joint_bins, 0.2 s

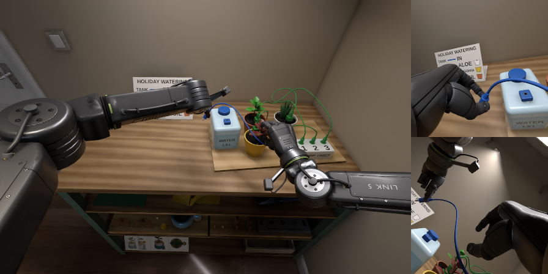R joints 86 69 -115 132 -39 -63 107, 530 -213 250, 85 4 -53, 51 19 84, 14, tips 13 21 104, 13 58 106, 5 37 62, -8 34 55, -18 33 50. L joints 93 9 -99 74 49 -63 108, 666 -54 227, 23 -35 -91, -92 -37 -9, 2, tips 13 -29 104, 14 -50 106, 6 -38 53, -9 -36 47, -18 -35 43. Torso joints 799. Base. Head -5 43. Camera 137 -8 614, 73 -6 -68, -8 -100 0

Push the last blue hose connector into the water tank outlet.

128 128 128 128 128 128 128 45 128 128 128 128 128 128 128 128 128 128 128 128 128 128 128 121 120 136 114 116 141 146 0 128 127 128 128 130 127 128 128 128 128 128 128 128 128 128 128 128 128 128 128 128
